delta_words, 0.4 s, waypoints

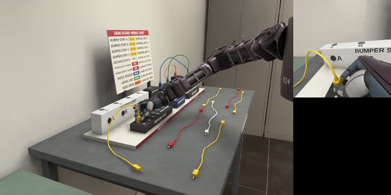R -29 333 919, -36 62 -70, -89 -2 45, 0, tips 14 31 104, 13 50 105, 6 38 52, -8 36 47, -19 35 43. Base. Camera 396, 0 26 97, 100 1 0

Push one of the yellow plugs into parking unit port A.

R left 2 up 2 away 1 tipaway 0 open 6t501496500i500505500m500500500r500500500l500500500 B500500500
